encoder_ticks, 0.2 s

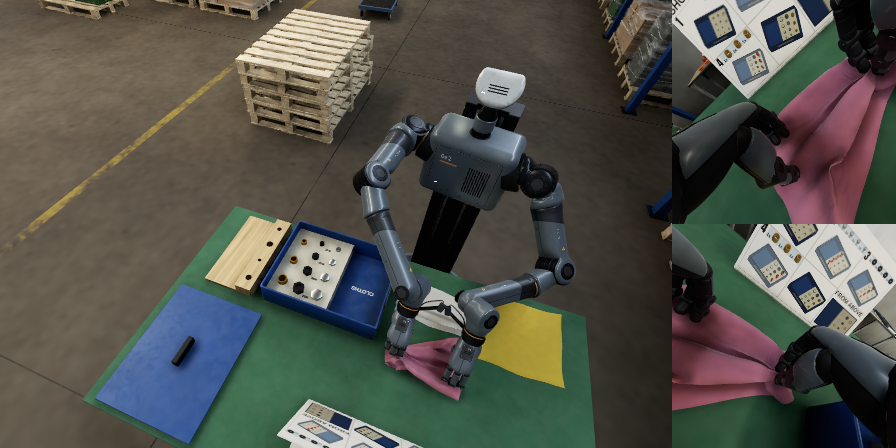R joints 92 24 -104 64 -112 45 -107, 645 51 880, 0 0 -100, 100 8 0, 0, tips 17 43 124, 25 58 124, 6 53 126, -13 49 121. L joints 24 40 -36 100 20 -72 50, 613 214 859, -5 0 -100, -99 -10 5, 45, tips 17 -17 124, 27 -80 125, 6 -77 124, -15 -77 121. Torso joints 683. Base. Camera 1148 80 1985, -58 -31 -76, -51 86 3
3093,2320,862,2781,778,2559,828,0,17,43,124,25,58,124,6,53,126,-13,49,121,2318,2497,1642,3188,2279,1229,2615,45,17,-17,124,27,-80,125,6,-77,124,-15,-77,121,683,0,0,2048

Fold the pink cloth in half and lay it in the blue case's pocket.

3093,2319,862,2780,778,2559,827,0,18,55,120,24,54,123,6,48,123,-13,49,121,2301,2497,1639,3194,2253,1252,2627,43,17,-17,124,27,-78,125,6,-77,124,-15,-76,121,683,0,0,2048
